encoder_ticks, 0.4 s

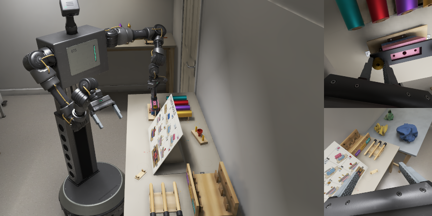R joints 26 -10 2 131 -34 -112 -150, 556 -200 1197, 73 -6 -68, -8 -100 0, 106. L joints 79 78 -117 128 -60 -24 -30, 281 446 964, 0 0 -100, 26 -97 0, 27. Torso joints 912. Base. Camera 1453 -922 1968, -53 66 -53, 78 63 0
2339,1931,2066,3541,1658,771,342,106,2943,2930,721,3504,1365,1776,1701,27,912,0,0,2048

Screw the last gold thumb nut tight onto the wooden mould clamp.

2339,1931,2066,3541,1658,771,341,106,2955,2927,706,3504,1367,1775,1141,0,912,0,0,2048
